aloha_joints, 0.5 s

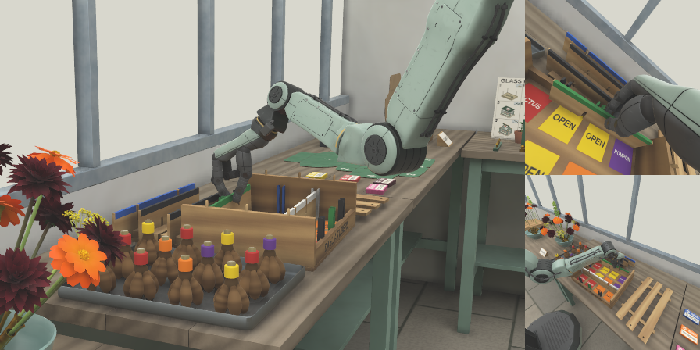R joints 23 24 83 21 -76 -34, 692 -162 83, 0 0 -100, 98 21 0, 1, tips 20 45 148, 31 66 150, 8 66 150, -13 49 75. Torso joints 690. Base. Camera -230 1217 467, 51 -84 -20, -85 -52 1
[0.396, 0.418, 1.452, 0.363, -1.332, -0.590, 0.01, 0.020, 0.045, 0.148, 0.031, 0.066, 0.150, 0.008, 0.066, 0.150, -0.013, 0.049, 0.075, 0.690, 0.000, 0.000, 0.000]

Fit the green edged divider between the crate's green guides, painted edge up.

[0.408, 0.484, 1.603, 0.364, -1.543, -0.530, 0.00, 0.021, 0.056, 0.145, 0.029, 0.059, 0.148, 0.008, 0.062, 0.148, -0.013, 0.050, 0.069, 0.690, 0.000, 0.000, 0.000]
